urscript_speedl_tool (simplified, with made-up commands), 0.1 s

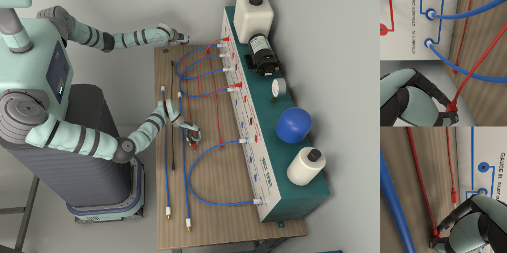R 18 998 598, 11 79 -61, 99 -6 11, 2, tips 12 28 105, 14 50 106, 5 37 63. L -38 924 1202, -3 79 62, -99 5 -11, 3, tips 12 -27 104, 13 -48 105, 5 -38 55. Base. Camera 1011, 0 82 57, 100 0 0

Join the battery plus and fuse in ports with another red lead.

right: speedl(in_tool([-0.009, 0.000, -0.015, 0.00, 0.00, 0.00]), a=5)
right: rq_move(255)
right: set_thumb([0.000, -0.021, 0.016])
right: set_index([0.002, 0.027, 0.015])
right: set_middle([0.000, 0.000, 0.000])
left: speedl(in_tool([0.000, 0.000, 0.000, 0.00, 0.00, 0.00]), a=5)
left: rq_move(255)
left: set_thumb([0.000, 0.000, 0.000])
left: set_index([0.000, 0.000, 0.000])
left: set_middle([0.000, 0.000, 0.000])
set_base([0.000, 0.000, 0.00])
